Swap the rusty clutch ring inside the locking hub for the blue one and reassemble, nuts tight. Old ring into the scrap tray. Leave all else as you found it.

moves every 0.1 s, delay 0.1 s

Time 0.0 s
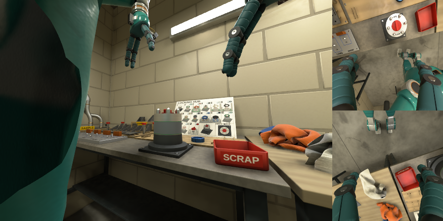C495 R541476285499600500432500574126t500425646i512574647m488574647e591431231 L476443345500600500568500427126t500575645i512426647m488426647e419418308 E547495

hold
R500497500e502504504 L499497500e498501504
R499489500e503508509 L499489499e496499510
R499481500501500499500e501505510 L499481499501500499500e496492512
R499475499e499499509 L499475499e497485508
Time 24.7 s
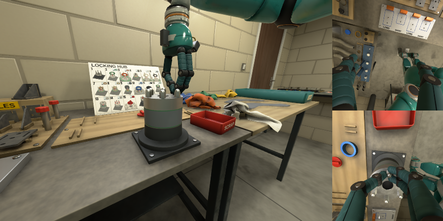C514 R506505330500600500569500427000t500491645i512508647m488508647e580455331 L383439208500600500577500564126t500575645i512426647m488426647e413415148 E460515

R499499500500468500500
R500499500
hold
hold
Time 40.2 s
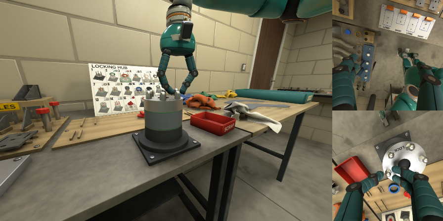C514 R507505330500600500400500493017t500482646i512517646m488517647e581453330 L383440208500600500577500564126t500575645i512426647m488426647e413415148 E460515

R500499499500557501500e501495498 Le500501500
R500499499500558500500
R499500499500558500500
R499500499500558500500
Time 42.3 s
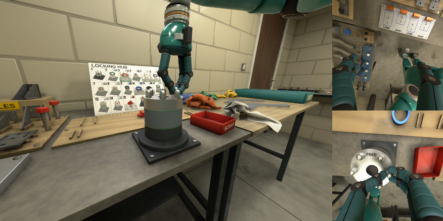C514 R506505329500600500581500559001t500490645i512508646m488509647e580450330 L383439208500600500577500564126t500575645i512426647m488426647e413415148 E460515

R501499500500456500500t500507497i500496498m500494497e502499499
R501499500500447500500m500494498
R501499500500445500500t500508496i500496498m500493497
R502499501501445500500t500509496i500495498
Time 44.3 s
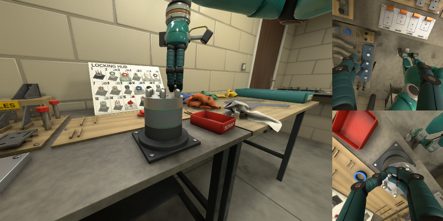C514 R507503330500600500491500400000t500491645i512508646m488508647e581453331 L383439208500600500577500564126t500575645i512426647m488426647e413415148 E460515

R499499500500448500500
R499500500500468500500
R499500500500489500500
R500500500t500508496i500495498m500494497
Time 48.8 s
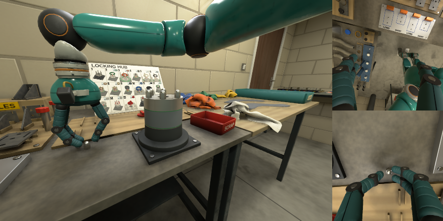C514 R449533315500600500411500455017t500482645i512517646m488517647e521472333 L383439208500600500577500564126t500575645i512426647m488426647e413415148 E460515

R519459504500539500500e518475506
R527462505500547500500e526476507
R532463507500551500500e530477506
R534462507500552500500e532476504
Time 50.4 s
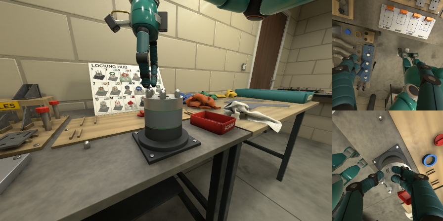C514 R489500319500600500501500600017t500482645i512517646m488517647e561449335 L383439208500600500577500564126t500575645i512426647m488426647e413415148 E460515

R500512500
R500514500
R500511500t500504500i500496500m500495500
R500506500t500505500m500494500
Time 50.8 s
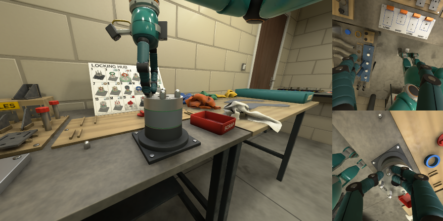C514 R489504319500600500501500600017t500482645i512517646m488517647e561450336 L383439208500600500577500564126t500575645i512426647m488426647e413415148 E460515

Rt500505500i500495500
Rt500505500i500495500m500494500
Rt500505500i500495500m500494500
R500500500t500501500i500495500m500494500
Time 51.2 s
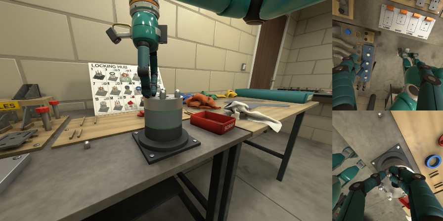C514 R489505319500600500501500600006t500488646i512511647m488511647e561451336 L383439208500600500577500564126t500575645i512426647m488426647e413415148 E460515

Rt500499500i500495500m500499499
Ri500495500m500500499
Rt500505498i500498499m500495498
Rt500509497i500497498m500492498
R500500499500496500500t500510496i500496497m500492497
R500500500500477500500
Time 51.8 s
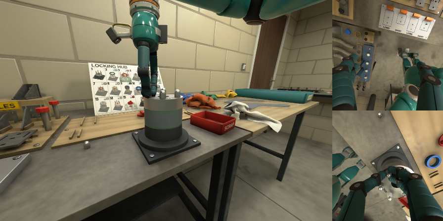C514 R489505319500600500501500600002t500489646i512508647m488508647e561451336 L383439208500600500577500564126t500575645i512426647m488426647e413415148 E460515

R501500500500457500500i500495498
R501500501500448500500e501501500
R501500501500446500500
R501499501500446500500i500495498m500493498
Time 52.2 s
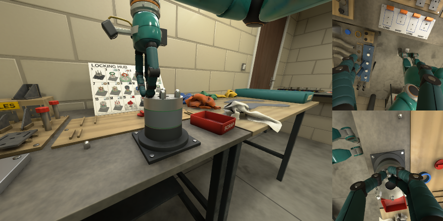C514 R489505319500600500450500586001t500490645i512508646m488507647e561452336 L383439208500600500577500564126t500575645i512426647m488426647e413415148 E460515

R501500501500446499500t500509496i500494497m500492497
R500500502500446499500t500510496i500493497
R500500502500446500500m500491496e500502500
R500500502500446500500
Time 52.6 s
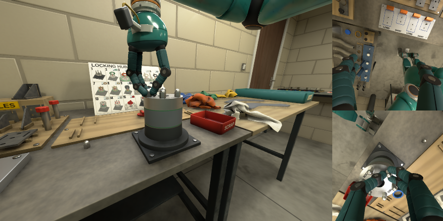C514 R489505319500600500402500522001t500490645i512508646m488507647e561454336 L383439208500600500577500564126t500575645i512426647m488426647e413415148 E460515

R500500502500446500500t500511495
R499500502500445500500
R499500501500445500500
R499500501500446500500e499503501
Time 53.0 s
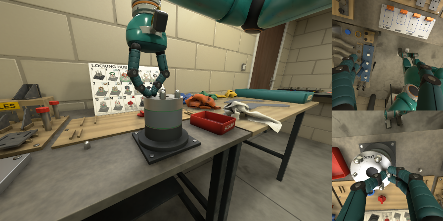C514 R489506320500600500418500443000t500490645i512508646m488507647e561456337 L383439208500600500577500564126t500575645i512426647m488426647e413415148 E460515

R498499501501446500500
R498499501501446500500
R498500500500445500500
R498500500500445500500e498501500
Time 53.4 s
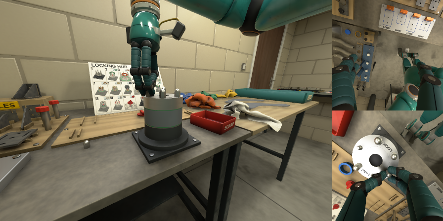C514 R489505320500600500485500401000t500490645i512508646m488507647e560458337 L383439208500600500577500564126t500575645i512426647m488426647e413415148 E460515

R498499500500446500500
R498499499500446500500
R499500499500446500500
R499500499501446500500
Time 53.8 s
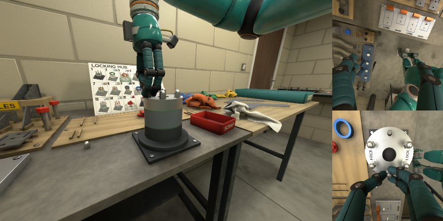C514 R488505320500600500562500422000t500490645i512508646m488507647e559460337 L383439208500600500577500564126t500575645i512426647m488426647e413415148 E460515

R499499499501449500500
R500499500500468500500t500509496m500493497
R500500500500489500500t500508497i500494497
hold
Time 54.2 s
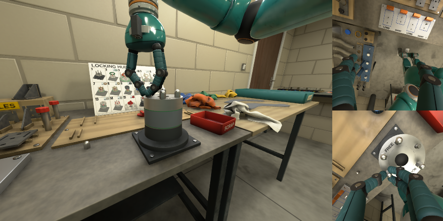C514 R488505319500600500598500479000t500490645i512508646m488507647e558462338 L383439208500600500577500564126t500575645i512426647m488426647e413415148 E460515

Ri500493497
Rt500507497i500495498m500495498
R500500500500499500500t500502499i500498499m500498499
Rt500499500i500501500m500501500
Rt500498500i500502500m500502500
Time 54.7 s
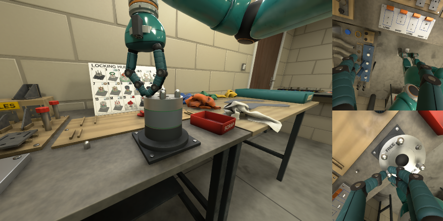C514 R488505319500600500598500481001t500490646i512508646m488508647e558462338 L383439208500600500577500564126t500575645i512426647m488426647e413415148 E460515

R501500500500505500500t500497500i500503500m500503500e501495499
R501499501500525500500t500496500i500504500m500505500
R500498501500546500500t500494500i500507500m500509500
R500498501500556500500t500496500m500508499
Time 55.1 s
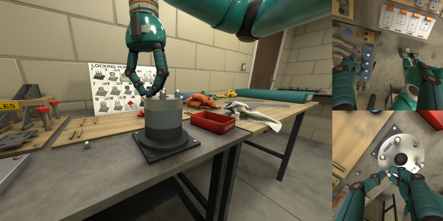C514 R488505319500600500594500465007t500486646i512511646m488511647e559461337 L383439208500600500577500564126t500575645i512426647m488426647e413415148 E460515

R501499501500558500500m500504499
R502500501500558500500i500501500m500501500e504493499
R501500500500557500500
R501500499500557501500
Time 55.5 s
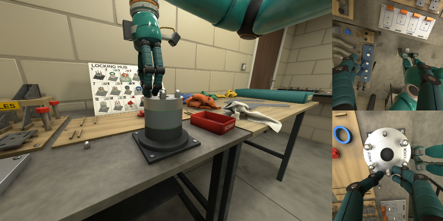C514 R489505320500600500535500406017t500483646i512517646m488517646e560459337 L383439208500600500577500564126t500575645i512426647m488426647e413415148 E460515

R501500500500558501500
R501500500499558500500e503494499
R501500499499557500500
R500500499500557500500
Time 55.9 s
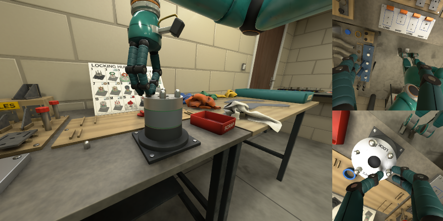C514 R489505320500600500450500413017t500483646i512517646m488517647e561456337 L383439208500600500577500564126t500575645i512426647m488426647e413415148 E460515

R500500499500558500500
R500500499500558500500e502494499
R500500499500557500500
R500500499500557500500
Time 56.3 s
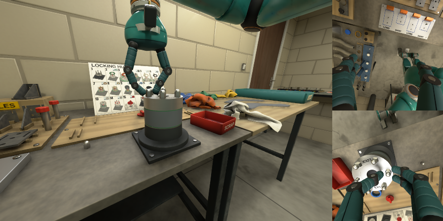C514 R489505319500600500402500482017t500483646i512516646m488517647e561454336 L383439208500600500577500564126t500575645i512426647m488426647e413415148 E460515

R500500499500558500500
R500500499500558500500e502494499
R500500499500557501500
R499499500500557501500
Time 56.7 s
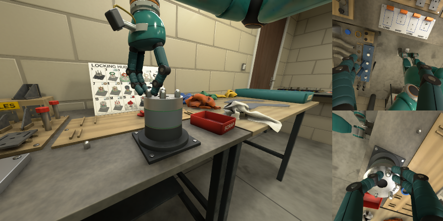C514 R489505319501600500423500564017t500483646i512516646m488517647e561452336 L383439208500600500577500564126t500575645i512426647m488426647e413415148 E460515

R499500500500558500500
R499501500500558500500e500494499
R499501499500558500500
R499501499500558500500
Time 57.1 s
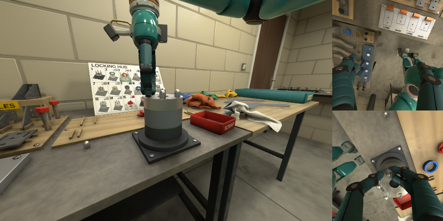C514 R489504319500600500499500600017t500483646i512516646m488517647e561450336 L383439208500600500577500564126t500575645i512426647m488426647e413415148 E460515

R498502500500553500500t500505500i500496500m500495500
R499502500500533500500
R500500500500512500500t500506500i500496500m500494500
Rt500506500i500495500m500494500
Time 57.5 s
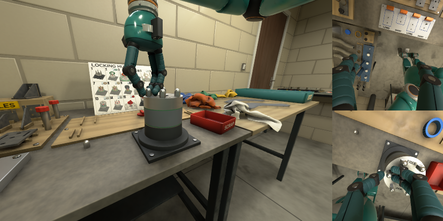C514 R488505319500600500565500576011t500486646i512514646m488514647e560449335 L383439208500600500577500564126t500575645i512426647m488426647e413415148 E460515

Rt500505500m500494500
Rt500501499i500495500m500494499
Rt500502499i500499500m500498499
Rt500506497i500497499m500496498
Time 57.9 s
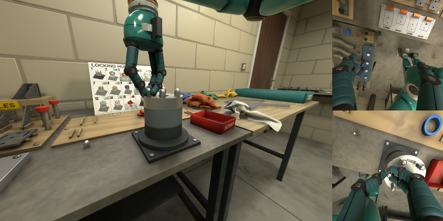C514 R488505319500600500567500575004t500489646i512510647m488509647e560449335 L383439208500600500577500564126t500575645i512426647m488426647e413415148 E460515

Rt500511496i500495497m500494497
Rt500513495i500493497m500492497
R500500500500496500500m500492497
R501500500500476500500t500511495e500498499
R501500500500454500500t500510495
R502500501500444500500
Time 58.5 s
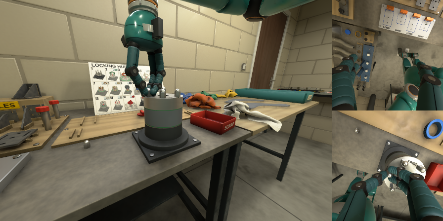C514 R488505319500600500554500584001t500491646i512509646m488508647e560449335 L383439208500600500577500564126t500575645i512426647m488426647e413415148 E460515

R502500501500443500500
R501500501500443500500
R501500501500442500500e500501500
R501500502500442500500
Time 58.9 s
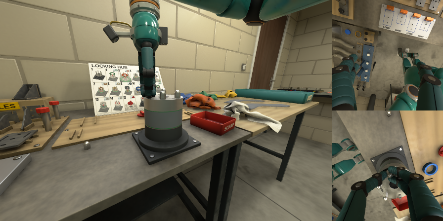C514 R489506318500600500472500596001t500491645i512509646m488508647e561452336 L383440208500600500577500564126t500575645i512426647m488426647e413415148 E460515

R500500502500443500500
R500500502500443500500
R500500502500443500500
R499500502500442500500
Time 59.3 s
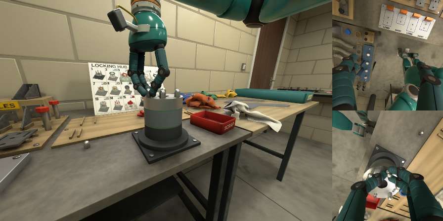C514 R489505319500600500409500541001t500491645i512509646m488508647e561453336 L383439208500600500577500564126t500575645i512426647m488426647e413415148 E460515

R499500502500442500500e499501500
R499500502500442500500
R498500501500443500500
R498500501500443500500
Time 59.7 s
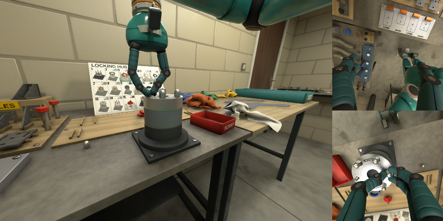C514 R489505320500600500410500456001t500491645i512509646m488508647e562455336 L383439208500600500577500564126t500575645i512426647m488426647e413415148 E460515

R498500501500442500500
R498500500500442500500
R498499500501442500500e498503501
R498500500501442500500
